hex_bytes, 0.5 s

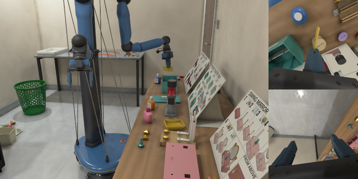R -270 324 1065, 5 90 -43, 99 2 14, 94. L 289 418 1882, 15 99 4, 71 -14 69, 2. Base. Camera 1336, 0 31 95, 100 1 0

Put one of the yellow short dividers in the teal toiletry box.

8008008008008008000005865C87228A28793A8FFF800800800
